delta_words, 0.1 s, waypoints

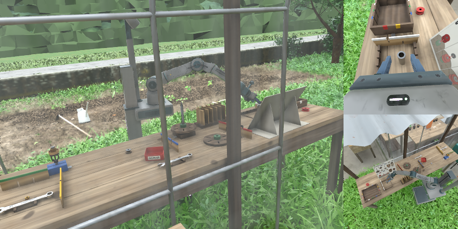R 615 535 1911, 66 65 37, 48 0 -88, 54. Base. Camera 1464, -3 29 96, 100 9 0

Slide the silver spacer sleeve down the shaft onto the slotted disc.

R right 17 down 31 away 8 tipaway 0 B500500500
